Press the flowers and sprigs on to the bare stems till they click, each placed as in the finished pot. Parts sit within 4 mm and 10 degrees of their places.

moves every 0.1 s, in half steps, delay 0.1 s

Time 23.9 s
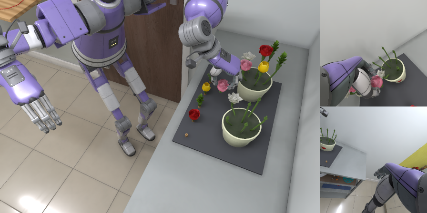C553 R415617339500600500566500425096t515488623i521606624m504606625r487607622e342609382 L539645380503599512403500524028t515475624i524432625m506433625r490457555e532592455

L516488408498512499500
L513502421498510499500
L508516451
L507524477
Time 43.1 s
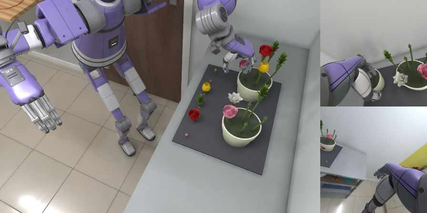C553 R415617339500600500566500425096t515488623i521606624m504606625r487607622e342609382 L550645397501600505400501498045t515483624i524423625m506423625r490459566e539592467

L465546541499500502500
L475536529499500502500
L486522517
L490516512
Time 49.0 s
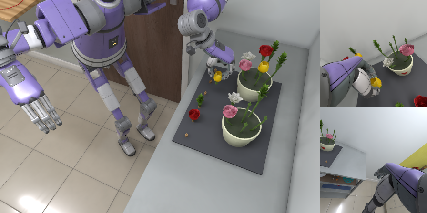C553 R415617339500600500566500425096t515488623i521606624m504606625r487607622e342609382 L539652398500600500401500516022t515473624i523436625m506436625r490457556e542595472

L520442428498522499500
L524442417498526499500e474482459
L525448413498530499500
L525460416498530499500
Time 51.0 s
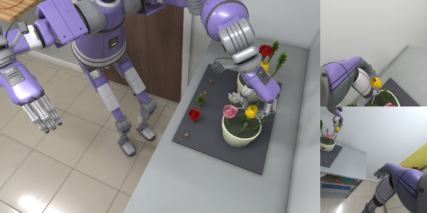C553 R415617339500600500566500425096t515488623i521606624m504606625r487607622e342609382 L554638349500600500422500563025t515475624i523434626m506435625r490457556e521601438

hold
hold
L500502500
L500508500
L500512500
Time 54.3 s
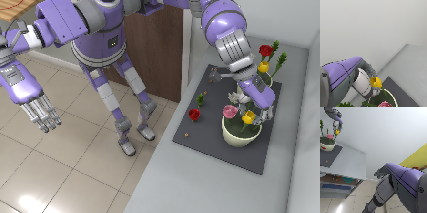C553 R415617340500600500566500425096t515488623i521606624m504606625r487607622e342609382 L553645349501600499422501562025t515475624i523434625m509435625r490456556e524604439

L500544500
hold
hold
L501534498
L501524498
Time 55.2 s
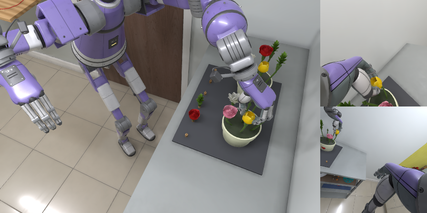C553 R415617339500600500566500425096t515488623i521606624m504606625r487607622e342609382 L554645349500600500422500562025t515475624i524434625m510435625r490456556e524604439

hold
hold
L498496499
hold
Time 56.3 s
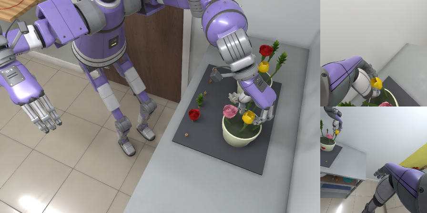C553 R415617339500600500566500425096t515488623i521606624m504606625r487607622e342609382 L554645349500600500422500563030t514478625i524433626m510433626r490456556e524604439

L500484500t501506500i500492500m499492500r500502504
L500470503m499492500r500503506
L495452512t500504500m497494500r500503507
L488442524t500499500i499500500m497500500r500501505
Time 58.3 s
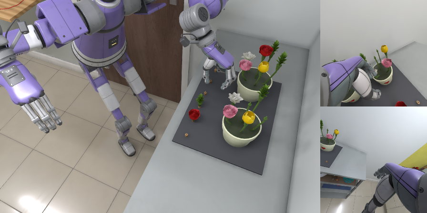C553 R415617339500600500566500425096t515488623i521606624m504606625r487607622e342609382 L533648386494598483409501540041t515481624i523426626m506426625r490460566e543597474

L489522522497494503500
L483536533497494503500
L476554543495492503500
L476566546493490505500
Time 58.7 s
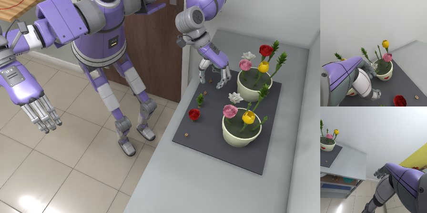C553 R415617339500600500566500425096t515488623i521606624m504606625r487607622e342609382 L530654391493598481407501537041t515481624i523426626m506426625r490460566e545599477

L479574540e511530512
L485570527499496502500e507526501
L493554515
L498540506
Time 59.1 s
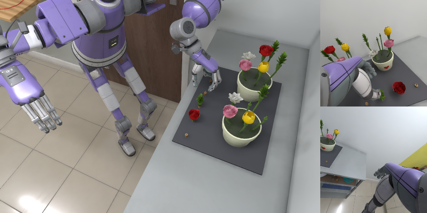C553 R415617339500600500566500425096t515488623i521606624m504606625r487607622e342609382 L526668399492597477405500532041t515481624i523426626m506426625r490460566e547605479

L500520500
hold
L500500500
L500500500
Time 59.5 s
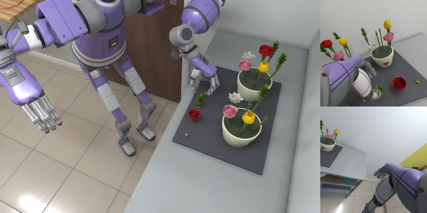C553 R415617339500600500566500425096t515488623i521606624m504606625r487607622e342609382 L526673399492597477405500532041t515481624i523426626m506426625r490460566e548608478

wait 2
L500512500
L500528500
L500544500
L500550500
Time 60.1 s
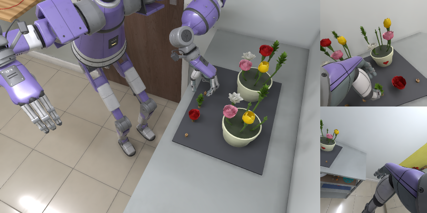C553 R415617339500600500566500425096t515488623i521606624m504606625r487607622e342609382 L526676399492597477405500532041t515481624i523426626m506426625r490460566e548609478

L500544500
L500532500
L500518500
hold
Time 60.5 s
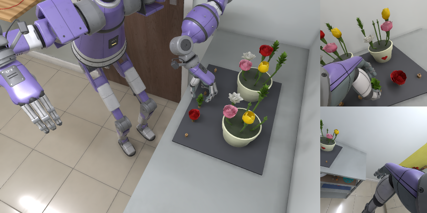C553 R415617339500600500566500425096t515488623i521606624m504606625r487607622e342609382 L526684399492597477405500532041t515481624i523426626m506426625r490460566e548615476

hold
Lt500498500i500504500m500503500
Lt500496500i500506500m500505500
Lt500496500i500506500m500505500
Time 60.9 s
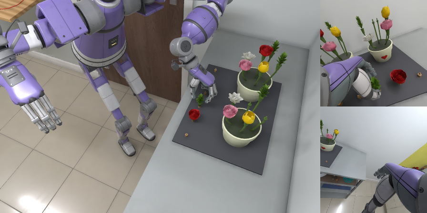C553 R415617339500600500566500425096t515488623i521606624m504606625r487607622e342609382 L526685399492597477405500532038t515480624i523428626m506427625r490460566e548615476

Lt500496500i500506500m500505500
Lt500496500i500506500m500505500
Lt500496500i500507500m500505500
Lt500496500i500507500m500505500
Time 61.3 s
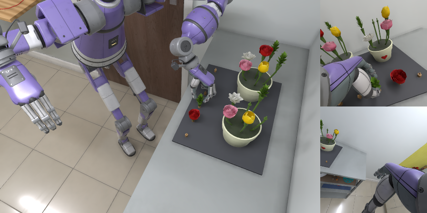C553 R415617339500600500566500425096t515488623i521606624m504606625r487607622e342609382 L526685399492597477405500532026t515476624i523435626m506434625r490460566e548615476

Lt500501500i500501499m500506500
Lt500495499i500504498m500502499
Lt501488497i499505498m500503498r500500497
Lt501487497
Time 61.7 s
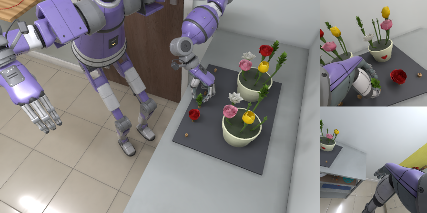C553 R415617339500600500566500425096t515488623i521606624m504606625r487607622e342609382 L526685399492597477405500532024t515476624i524438625m507437626r490460566e548615476

Li499505499r500500497
Li499507498m499504498r500500497
Lm499505498
Lt502491498r500500497
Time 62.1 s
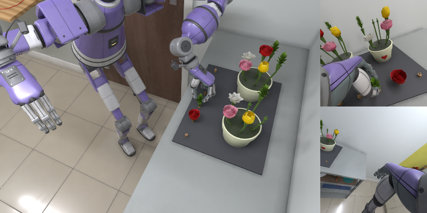C553 R415617339500600500566500425096t515488623i521606624m504606625r487607622e342609382 L526685399492597477405500532021t514474624i524438625m506437625r490460562e548615476

L499498502
L500484500m500503499r500499497
L501466498
L505442494
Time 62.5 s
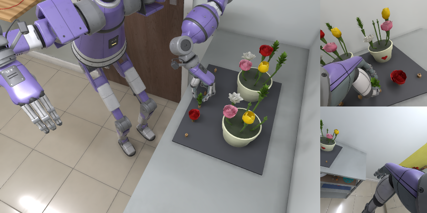C553 R415617339500600500566500425096t515488623i521606624m504606625r487607622e342609382 L526683399492597477405500532020t515473624i524439625m506438625r490459558e548615476

L510422488r500499498e494452510
L521408476
L530404465t501490498r500499499
L539406457
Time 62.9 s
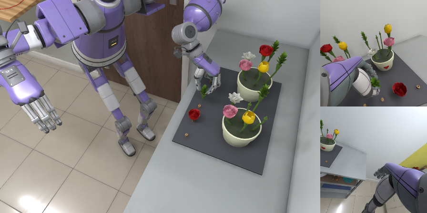C553 R415617339500600500566500425096t515488623i521606624m504606625r487607622e342609382 L529667396492597477405500532020t515473624i524439625m506438625r490458556e547606478

L543410453t502489498m500503499
L547416448i499507498
L550416442t502490498m500504499
L553422438r500499499
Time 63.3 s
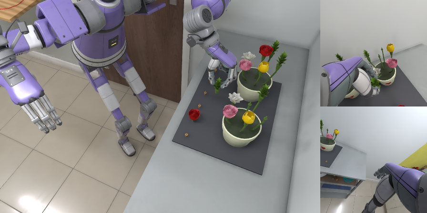C553 R415617339500600500566500425096t515488623i521606624m504606625r487607622e342609382 L538648385492597477405499532019t515473624i524439625m506438625r490457556e545599477

L556430438e477476459
L560438433t502488497e474482451
L564446431t502487497i499508498m500505498e470490440
L567460425
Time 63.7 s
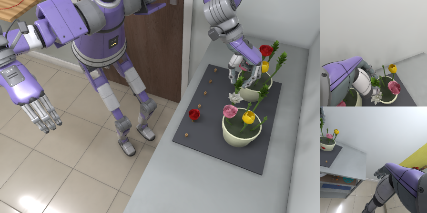C553 R415617339500600500566500425096t515488623i521606624m504606625r487607622e342609382 L551633372491597477405499532019t515473624i524439625m506438625r490457555e540594468

L569474422t502486496i498510497m500506498
L564490429
L556502438
L538516459
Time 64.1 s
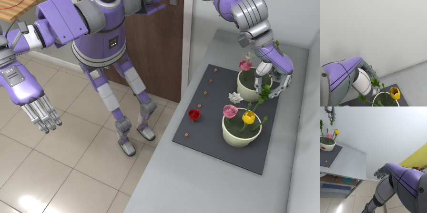C553 R415617339500600500566500425096t515488623i521606624m504606625r487607622e342609382 L564628356491597477405499532018t515472624i524440626m506439625r490457555e531596451

L520526480
L510522495
hold
Lt502489498i499507498m500503499
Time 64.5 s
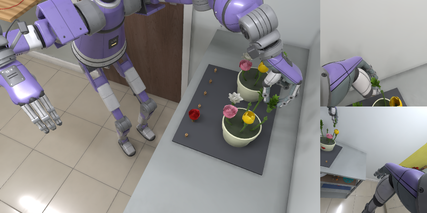C553 R415617339500600500566500425096t515488623i521606624m504606625r487607622e342609382 L568632353492597477405499532020t515474624i524440626m506438625r490457555e526600443

hold
hold
Lt502487497
hold
hold
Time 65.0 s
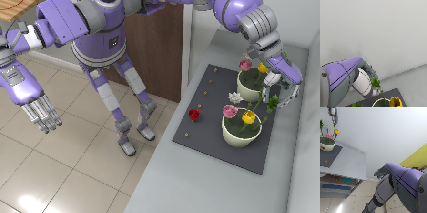C553 R415617339500600500566500425096t515488623i521606624m504606625r487607622e342609382 L568632353492597477405500532022t515475625i525439626m506437626r490457555e526600443

L498502499
L500506497
L500510497
L500512497
L500512497
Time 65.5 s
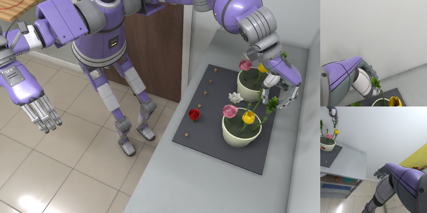C553 R415617339500600500566500425096t515488623i521606624m504606625r487607622e342609382 L568634352492597477405500532022t515475625i525439626m506437626r490457555e526601443

L500512497
L500512497
L500512497
L500512500
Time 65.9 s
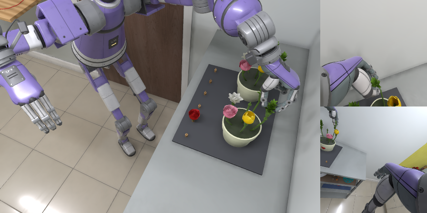C553 R415617339500600500566500425096t515488623i521606624m504606625r487607622e342609382 L568636352492597477405500532022t515475625i525439626m506437626r490457555e526602442

L500512500
L500512500
L500512500
L500508500t503487497
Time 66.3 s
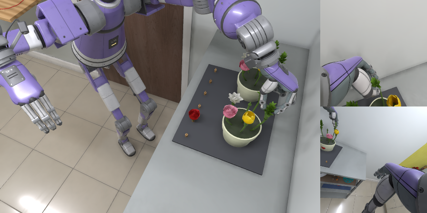C553 R415617339500600500566500425096t515488623i521606624m504606625r487607622e342609382 L568639351492597477405500532022t515475625i525439626m506437626r490457555e527603443

hold
L500502500
hold
Lt502485496i498509497
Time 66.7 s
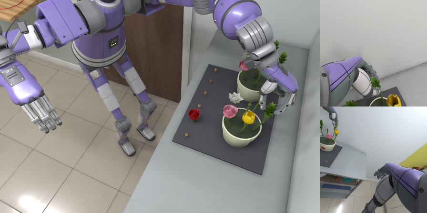C553 R415617339500600500566500425096t515488623i521606624m504606625r487607622e342609382 L568639351492597477405500532022t516475625i525439626m506437626r490457555e527603443

L500504500t503476493i497514495m500509496r500501501
L500506500t505465486i496519492m499515493r500501502
L500510500t505462484i496522491m499516492r500500501
L500516500
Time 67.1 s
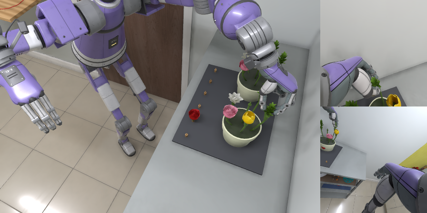C553 R415617339500600500566500425096t515488623i521606624m504606625r487607622e342609382 L568639351492597477405500532020t516474624i525439626m506438625r490457557e527603443

L501522498i494522491
L501526498r500500499
L501528498
Lt504464485i497522491m499517492
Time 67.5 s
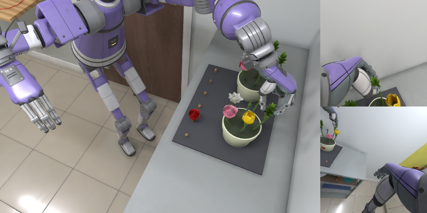C553 R415617339500600500566500425096t515488623i521606624m504606625r487607622e342609382 L568640351492597475405501532020t515473624i522437626m506438625r490457556e528604444

hold
hold
L503518500
L503508500
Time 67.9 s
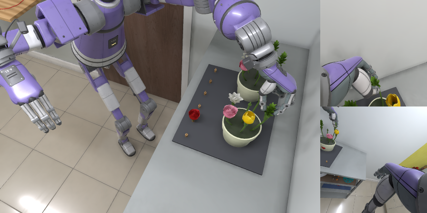C553 R415617339500600500566500425096t515488623i521606624m504606625r487607622e342609382 L568640351492597475405501532020t515472624i523437626m504438625r490457556e528604444

L503502500
L502498501
L502496501501500498500
hold
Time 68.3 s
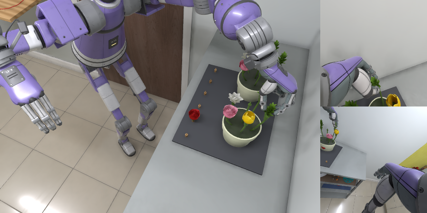C553 R415617339500600500566500425096t515488623i521606624m504606625r487607622e342609382 L568639351492597477405500532020t515472624i523437626m504438625r490457556e527604443

hold
L502496501
hold
hold
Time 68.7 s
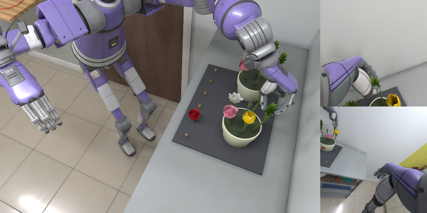C553 R415617339500600500566500425096t515488623i521606624m504606625r487607622e342609382 L568639351492597477405500532020t515473624i523437626m504438625r490457556e527603443

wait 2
Lt502481494i499511496m501509496
Lt501500500i500501500m500501500
Lt500501500i500499500m500499500
L500494500t500501500i499498500m500498500
L497484500t500501500i499498500
L499470502t500502500i500497500m500497500
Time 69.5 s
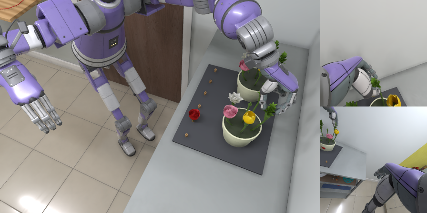C553 R415617339500600500566500425096t515488623i521606624m504606625r487607622e342609382 L568638351492597477405500532025t515475624i523435626m503436625r490457556e527603443

L497448503t500507500i500491499m500492500r500501504
L490434505t500501500i501496499m502497500r500501505
L466444518503498500500t500504500i501494499m502493500r500501505
L444468531503496500500t500507500i501491500m502490500r500501505
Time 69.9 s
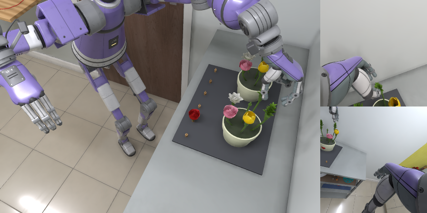C553 R415617339500600500566500425096t515488623i521606624m504606625r487607622e342609382 L566627352492597477405500532034t515479624i523429626m505430625r490458560e524599442

L446488535503496500500t500507500i500492500m501491500r500501505
L458500530503496500500r500501504
L472504518
L481506510502498501500
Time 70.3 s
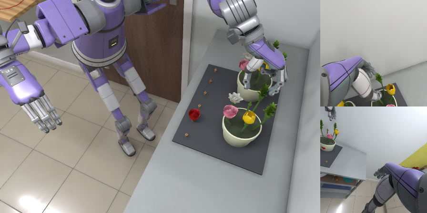C553 R415617339500600500566500425096t515488623i521606624m504606625r487607622e342609382 L556624359494597479404500529050t515485624i524421626m506421625r490459565e529593450

L478508513503498500500
L466514521503496500500
L447524531506494500500
L436536537506492500500
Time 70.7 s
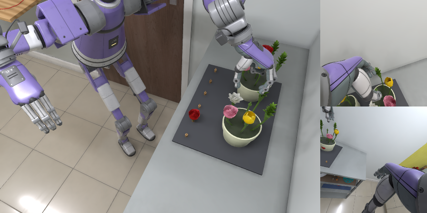C553 R415617339500600500566500425096t515488623i521606624m504606625r487607622e342609382 L550627362494598480404500527050t515485624i524421626m506421625r490460566e531592453

L431552541506492500500e510494519
L432564542506492500500
L434572540506492500500
L436576537506494500500
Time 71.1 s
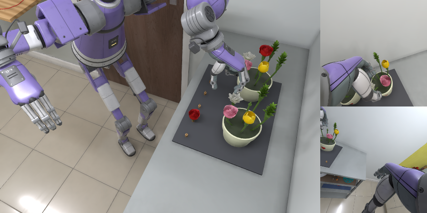C553 R415617339500600500566500425096t515488623i521606624m504606625r487607622e342609382 L536638371497598483402500521050t515485624i524421626m506421625r490460566e533591457

L442582534507494501500
L446586532507494501500
L452586528506496500500
L459582523503496500500
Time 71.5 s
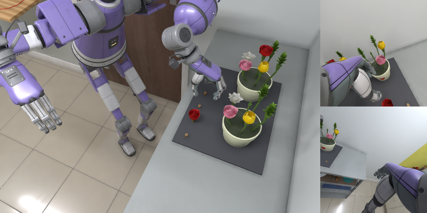C553 R415617339500600500566500425096t515488623i521606624m504606625r487607622e342609382 L524656378498599487401500517050t515486624i524421626m506421625r490460566e534595456

L470578516
L480570511
L489556506
L495538503
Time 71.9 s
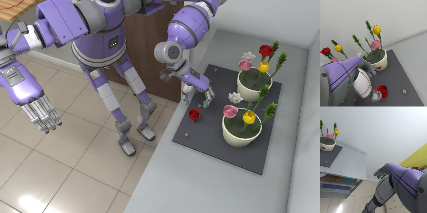C553 R415617339500600500566500425096t515488623i521606624m504606625r487607622e342609382 L518671382498599488401500515050t515486624i524421626m506421625r490460566e534602452

L500520500
hold
hold
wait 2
L500512500e497496497
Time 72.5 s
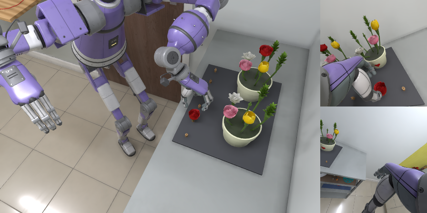C553 R415617339500600500566500425096t515488623i521606624m504606625r487607622e342609382 L518675382498599488401500515050t515486624i524421626m506421625r490460566e535605451

L500526500e498508493
L500542500e498522490
L502550501
L500546500
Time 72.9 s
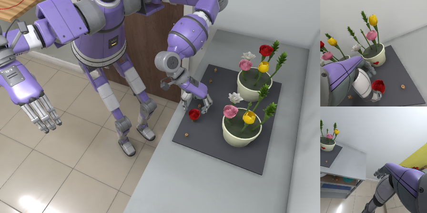C553 R415617339500600500566500425096t515488623i521606624m504606625r487607622e342609382 L518681382498599488401500515050t515486624i524421626m506421625r490460566e534607450

L500532500
L500518500
hold
hold
